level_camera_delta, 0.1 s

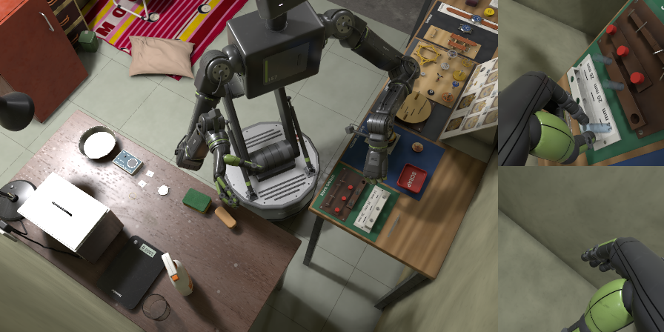R -40 1089 484, 83 7 -56, -56 -6 -83, 96, tips 15 -12 123, 21 106 124, 4 106 125, -13 107 122, -28 104 102. L 397 1458 663, 35 93 -10, 39 -4 92, 1, tips 15 -35 124, 16 -58 125, 6 -44 65, -9 -41 58, -21 -40 53. Base. Camera 2338, -3 90 44, 100 3 0

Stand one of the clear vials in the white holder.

R501500499 L535499473510500508499t501493498i501509497m500500498r499500499l500499499
